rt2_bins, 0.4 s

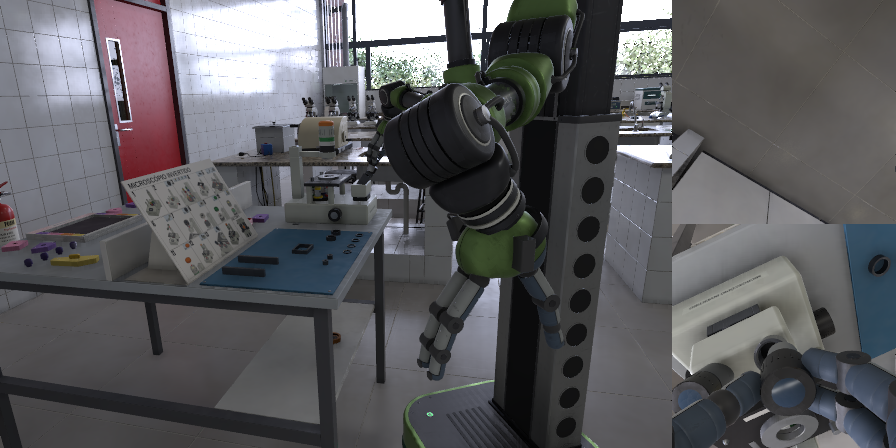R 173 -548 222, 41 -11 -91, 69 69 22, 20, tips 0 -19 144, 12 19 146, -12 18 146. L 443 593 176, 0 0 -100, -100 0 0, 126, tips 0 75 145, 12 -74 147, -12 -74 147. Base. Camera 706 968 438, -24 -93 -27, -97 26 -4

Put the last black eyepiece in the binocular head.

0 127 127 127 127 127 128 244 128 128 128 128 128 128 128 128 128 128 128 128 128 128 128 0 128 128 128 128 128 128 128 128 128 128 128 128
